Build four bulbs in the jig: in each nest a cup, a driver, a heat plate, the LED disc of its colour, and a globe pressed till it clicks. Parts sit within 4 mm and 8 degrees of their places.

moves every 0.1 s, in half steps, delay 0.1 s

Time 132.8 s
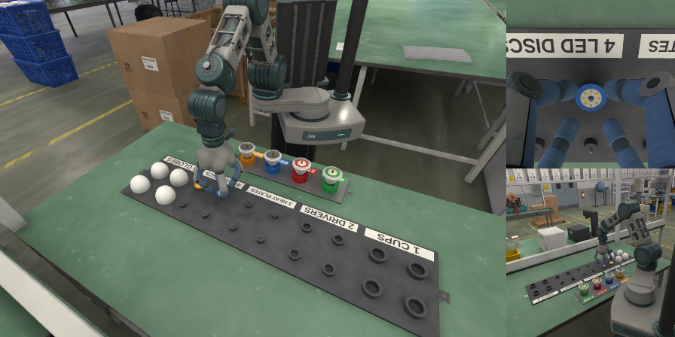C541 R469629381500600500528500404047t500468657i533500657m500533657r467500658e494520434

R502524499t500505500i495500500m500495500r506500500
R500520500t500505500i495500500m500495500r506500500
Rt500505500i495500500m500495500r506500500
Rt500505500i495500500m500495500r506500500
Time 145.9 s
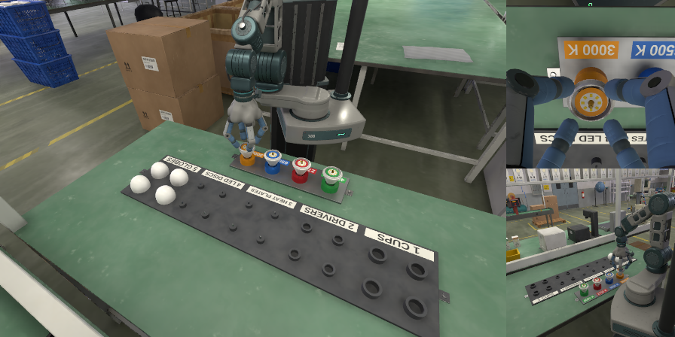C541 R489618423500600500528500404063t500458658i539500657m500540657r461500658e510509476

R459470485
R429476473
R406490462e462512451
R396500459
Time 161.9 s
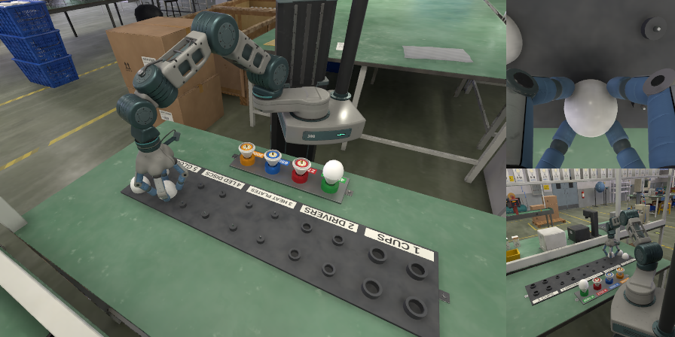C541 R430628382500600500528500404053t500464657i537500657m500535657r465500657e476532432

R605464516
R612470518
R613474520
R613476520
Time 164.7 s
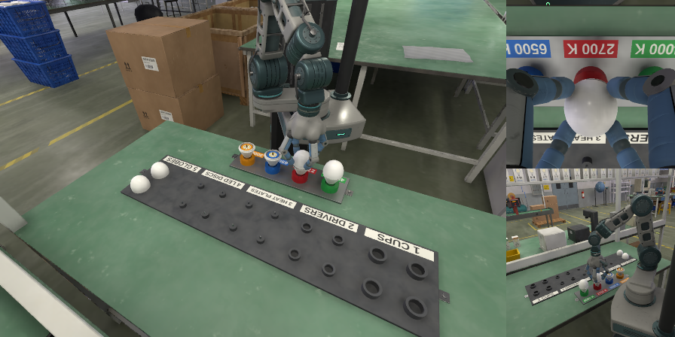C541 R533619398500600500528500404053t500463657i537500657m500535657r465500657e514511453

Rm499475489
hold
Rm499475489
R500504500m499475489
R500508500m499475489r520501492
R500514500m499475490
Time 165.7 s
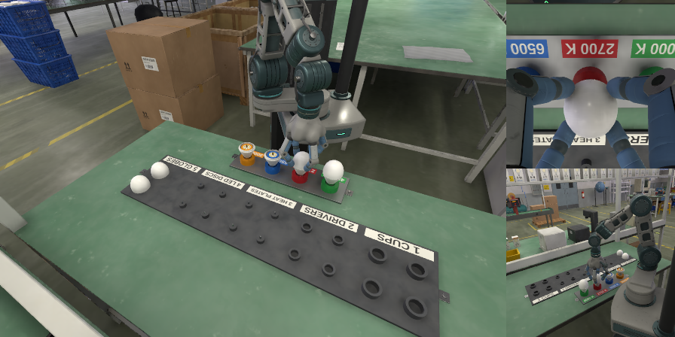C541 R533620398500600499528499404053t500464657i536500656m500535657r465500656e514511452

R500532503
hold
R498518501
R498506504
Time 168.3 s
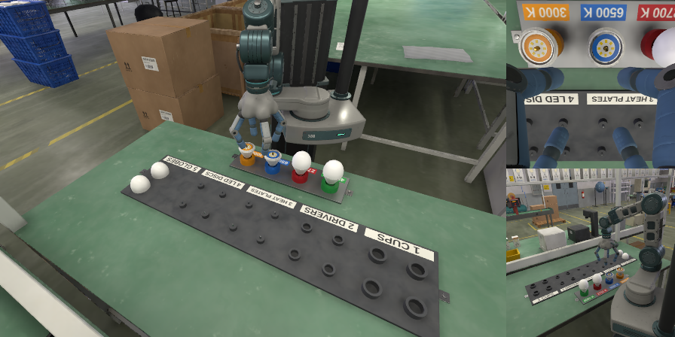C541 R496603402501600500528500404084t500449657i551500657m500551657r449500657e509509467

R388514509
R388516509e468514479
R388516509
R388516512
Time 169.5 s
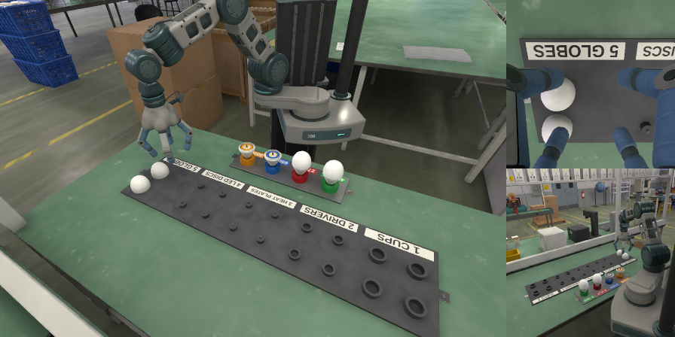C541 R425614409501600500528500404084t500449657i551500657m500551657r449500657e479522451

R432542505
R463538500
R486524498
hold
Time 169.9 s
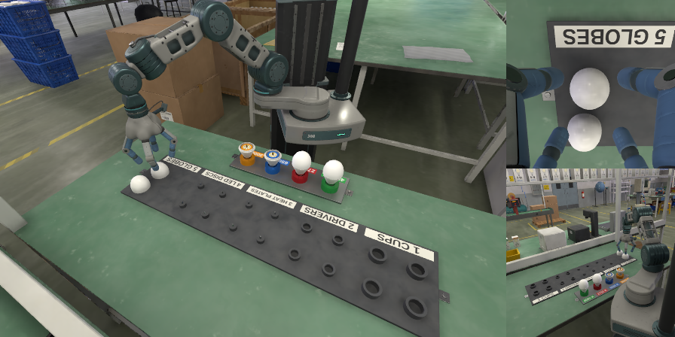C541 R412622410501600500528500404084t500449657i551500657m500551657r449500657e469531448

hold
hold
hold
R502520499t500505500i495500500m500495500r504500500
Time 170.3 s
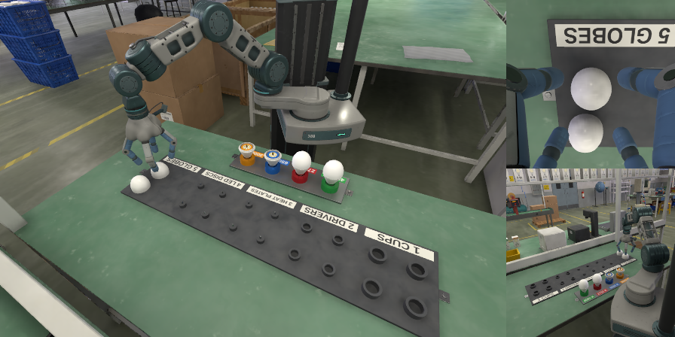C541 R412622410500600500528500404084t500449657i551500657m500551657r449500657e468532448

R502538499
R502548499t500505500m500495500r504500500
R500544500t500505500i496500500m500495500r504500500
R500536500t500505500i496500500m500495500r504500500
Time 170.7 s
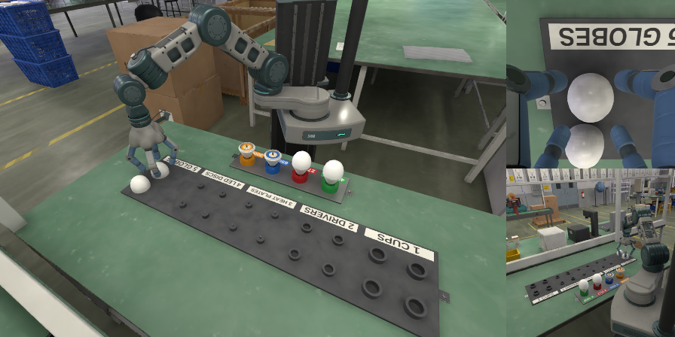C541 R412630410500600500528500404074t500454657i547500657m500547657r453500657e467534447

R500526500t500505500i496500500m500495500r504500500
R500514500t500505500i496500500m500495500r504500500
Rt500505500i496500500m500495500r504500500
Rt500505500i496500500m500495500r504500500
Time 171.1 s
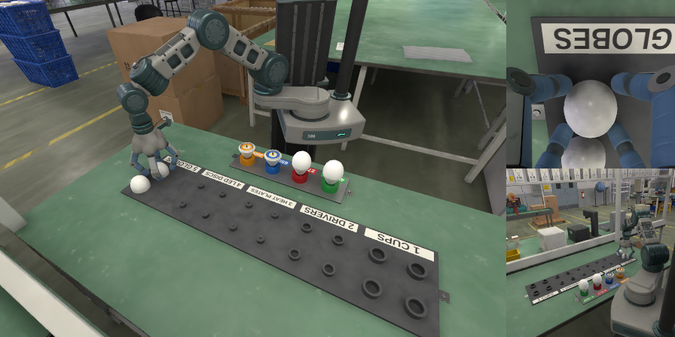C541 R412635410500600500528500404060t500462657i542500657m500540657r458500657e465536445

Rt500505500i496500500m500495500r504500500
Rt500499500i496500500m500499500r504500500
Rt500499500i496500501r504500501
Ri496500501r504500501
Rt500504499i496500499m500494498r503500499
Rt500510497i487500495m500485495r512500495
Rt500515495i479500492m500477492r521500492
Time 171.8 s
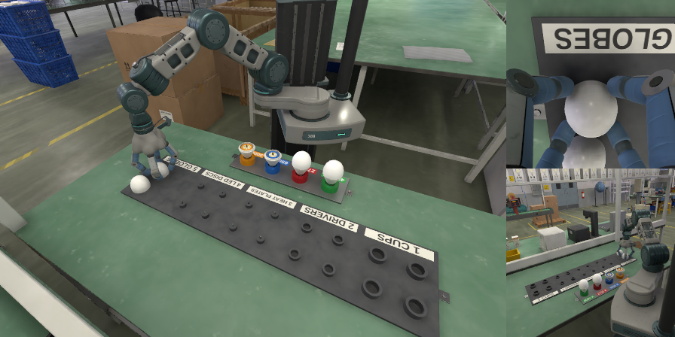C541 R412635410500600500528500404055t500464657i537500658m500538657r463500658e465536446

Rt500515495i477500491m500476491r523500491
Ri478500491
Rt500514495
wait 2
R503486500
R510470500
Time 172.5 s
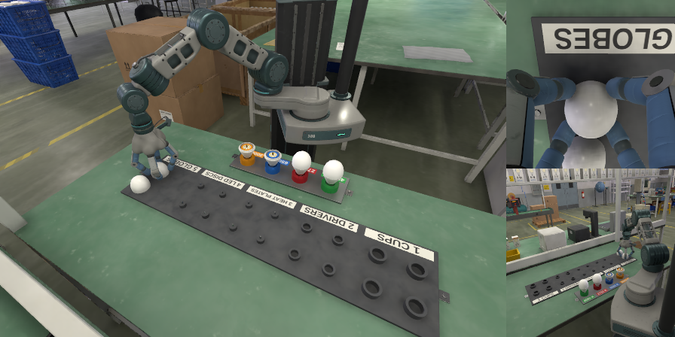C541 R412635410500600500528500404053t500465657i536500657m500537657r464500657e465536446

R532456499
R557452501
R580456502
R594464501e563454529
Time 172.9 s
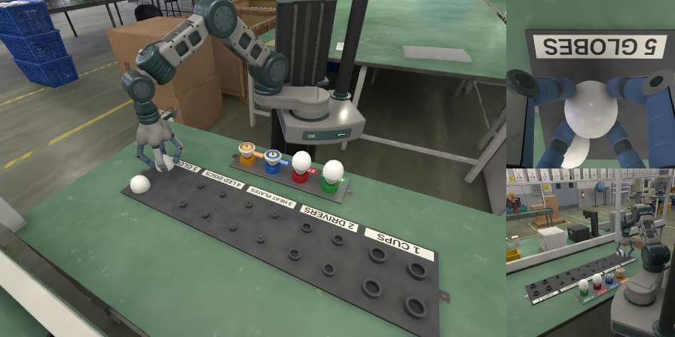C541 R421626410499600500528500404053t500465657i536500657m500537657r464500657e471529448

R602470501e565458532
R604472501e564460530
R607474502e562464532
R607476502
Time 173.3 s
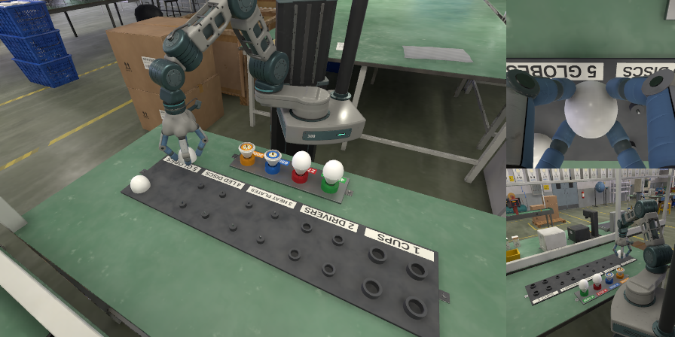C541 R445618410499600500528500404053t500465657i536500657m500537657r464500657e489518456

R607478502
R606480500
R606480500
R606480500
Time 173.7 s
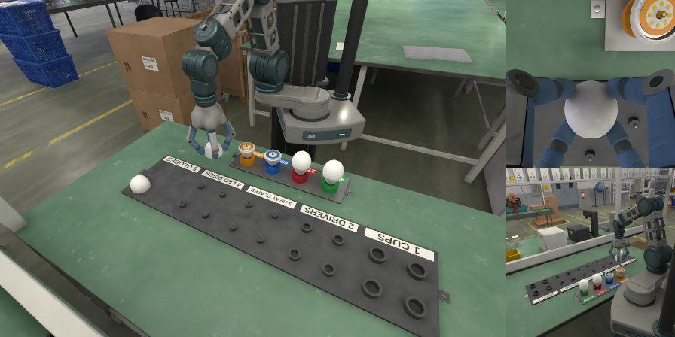C541 R468614411499600500528500404053t500465657i536500657m500537657r464500657e501512464

R608484499
R609486500
R609488500
R607492502
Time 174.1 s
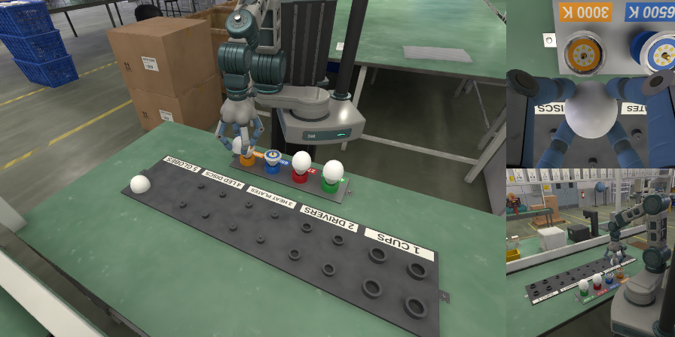C541 R490611411499600500528500404053t500465657i536500657m500537657r464500657e508509471

R603502500
R593510499
R566522499
R536528499
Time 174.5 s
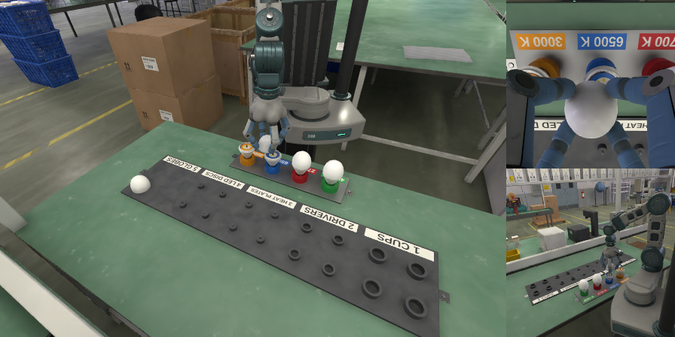C541 R508612411499600500528500404053t500465657i536500657m500537657r464500657e510509473

R513520498
hold
hold
hold
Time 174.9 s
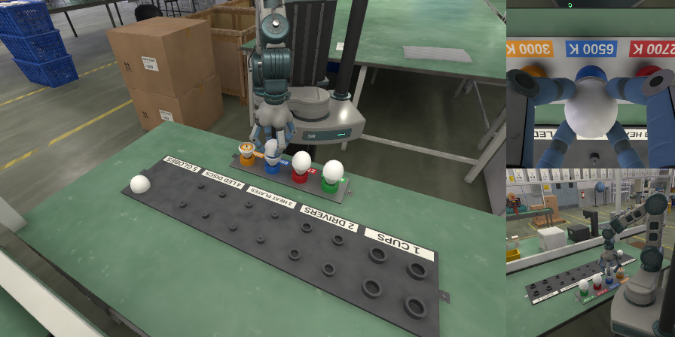C541 R511615411500600500528500404053t500465657i536500657m500537657r464500657e509509470

R500510500
R500518500
R500520500i479501492m500476491r521501492
R500516500
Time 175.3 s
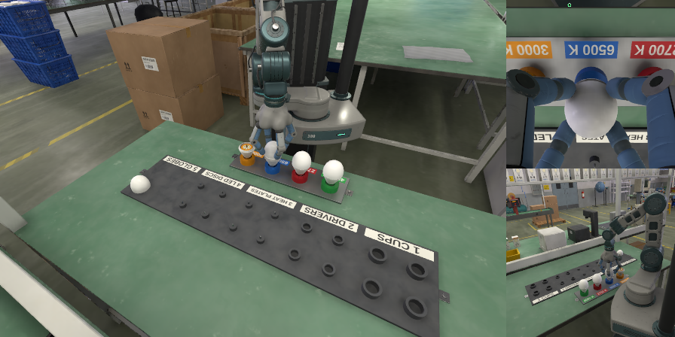C541 R511618411500600500528500404053t500465657i536500657m500537657r464500657e509509469

hold
R498504501
hold
R500502500
R500504500
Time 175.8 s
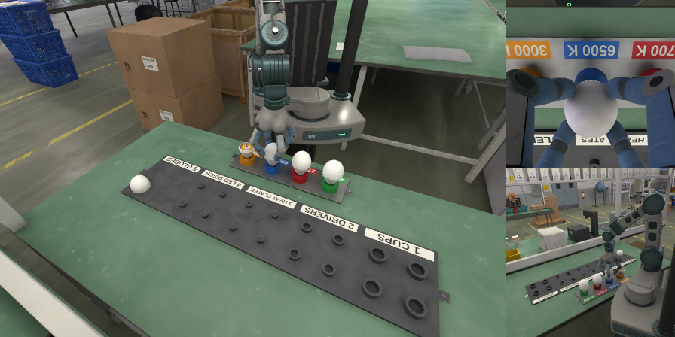C541 R511619411500600500528500404053t500465657i536500657m500537657r464500657e509509467

R500508500
R498514501
R498520501
R498526501e507508485
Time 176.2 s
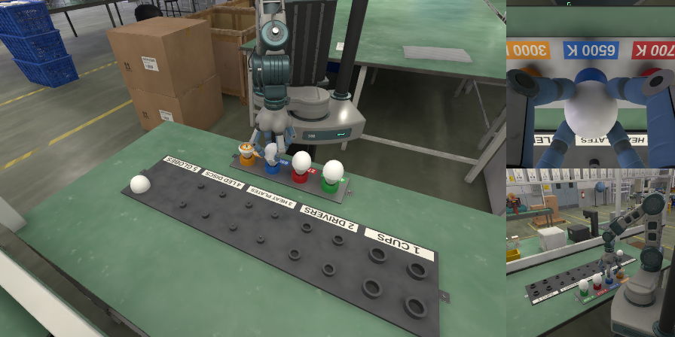C541 R511620411500600500528500404052t500465657i536500657m500536657r464500657e509509467

R498530501e508510484
R500532503
hold
R500530503
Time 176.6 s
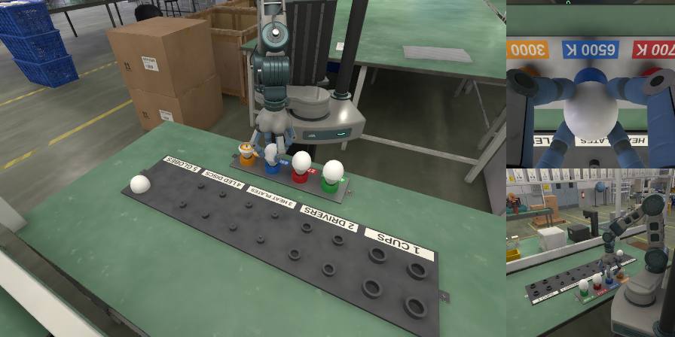C541 R511621411500600499528499404052t500465656i536500657m500536657r464500656e511510467

R501516504
R500506503
R500498503
R500494503
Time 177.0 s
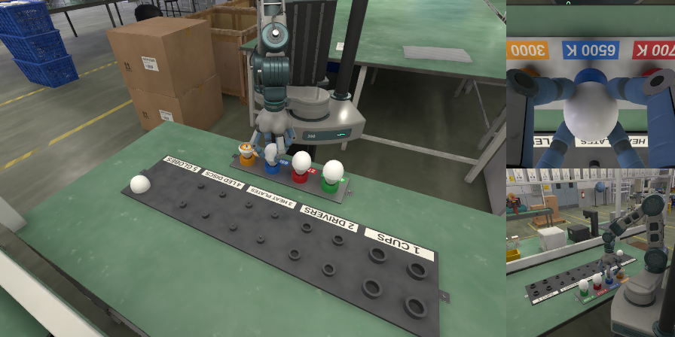C541 R511621411500600499528500404052t500465656i536500657m500536657r464500657e511510467

R500494503
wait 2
R500498500
Rt500511496i484500494m500482494r516500494
Rt500504499i494500498m500494498r506500498
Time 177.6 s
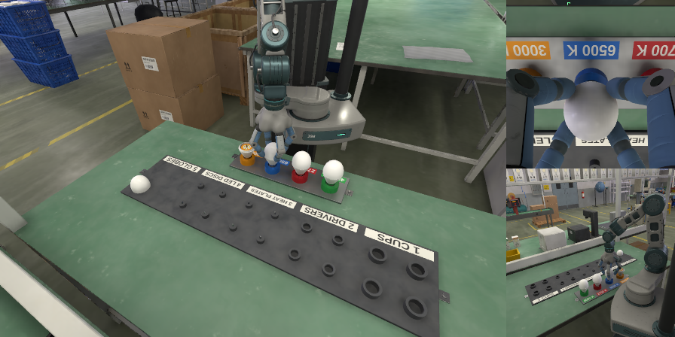C541 R511620411500600499528500404053t500465657i536500657m500536657r464500657e510510468

R500498500t500499500i501500500m500501500r499500500
R500496500t500497500i503500500m500503500r497500500
R500492500t500495500i505500500m500505500r495500500
R500480500t500485500i515500500m500514500r485500500
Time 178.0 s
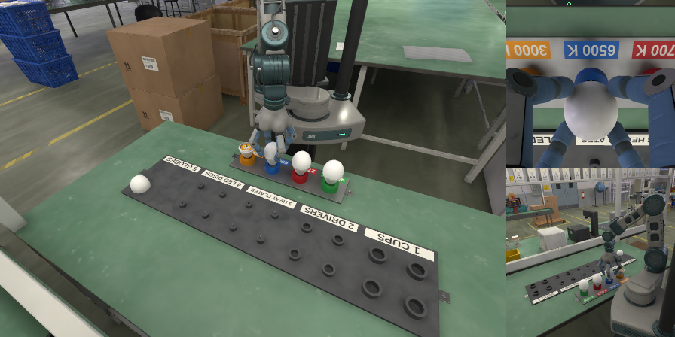C541 R511619411500600500528500404058t500462657i539500657m500539657r461500657e510510468

R500464500t500487500i513500500m500512500r488500500
R492442499t500492500i509500500m500508500
R479430498i503500500
R450440492
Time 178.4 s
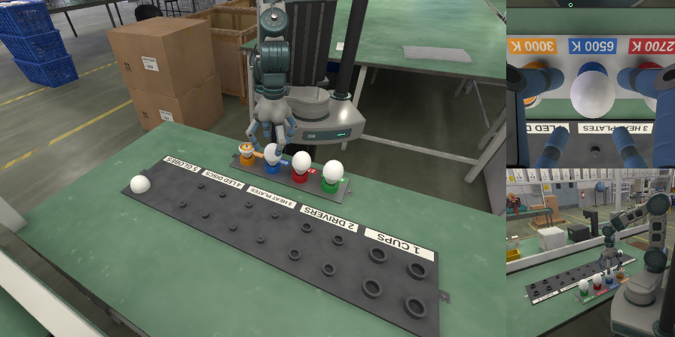C541 R509609411500600500528500404083t500449657i551500657m500551657r450500657e510509473

R419460487
R397482483
R388496482
R386506481
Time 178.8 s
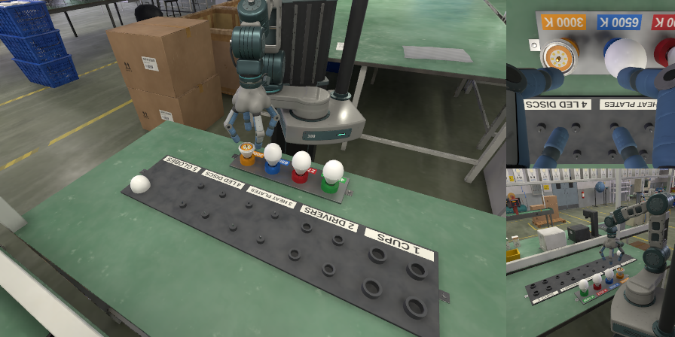C541 R492602408500600500528500404083t500449657i551500657m500551657r449500657e509509473

R386510481
R386514481
R387516480e449526453
R387518480
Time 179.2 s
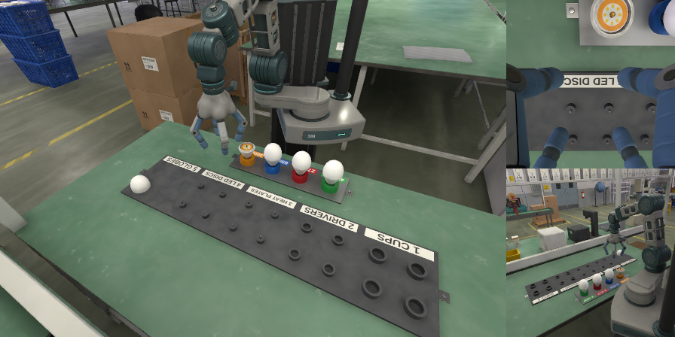C541 R467604404501600500528500404083t500449657i551500657m500551657r449500657e502511463

R387518483
R386520479
R386520479
R386520481
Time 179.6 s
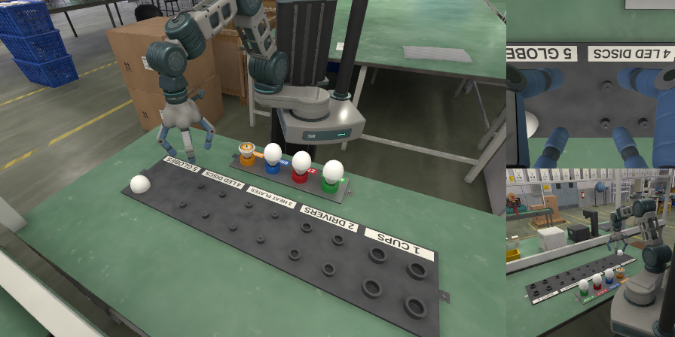C541 R440608400501600500528500404083t500449657i551500657m500551657r449500657e486520450

R388522482
R389526479
R389528479
R393534481e430576457
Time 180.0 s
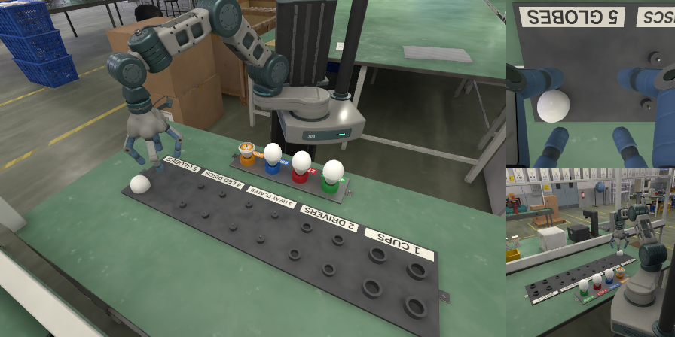C541 R419612397501600500528500404083t500449657i551500657m500551657r449500657e474528443

R401540483
R429544487
R460542489
R485526493
